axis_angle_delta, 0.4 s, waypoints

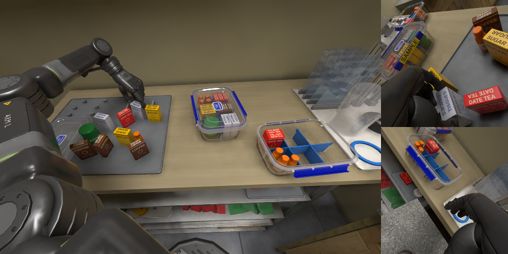R 459 -397 1022, 0 0 -100, 50 86 0, 96, tips 15 -12 123, 21 106 124, 4 106 125, -13 107 122, -28 104 102. L 400 547 932, 0 0 -100, -13 99 0, 31, tips 16 -20 124, 15 -88 125, 6 -43 75, -10 -40 67, -21 -39 60. Base. Head 34 43. Camera 99 46 1339, 55 40 -73, 55 -83 -4

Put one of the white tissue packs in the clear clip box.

right position: 0.0 0.0 0.0; thumb: 0.0 0.0 0.0; index: 0.0 0.0 0.0
left position: 0.0 0.0 0.7; gripper: 1.6; thumb: 0.0 -0.2 0.0; index: 0.0 0.3 0.1; middle: 0.0 0.0 -0.1; ring: 0.0 0.0 0.0; little: 0.0 0.0 0.0
base: 0.0 0.0 0.0
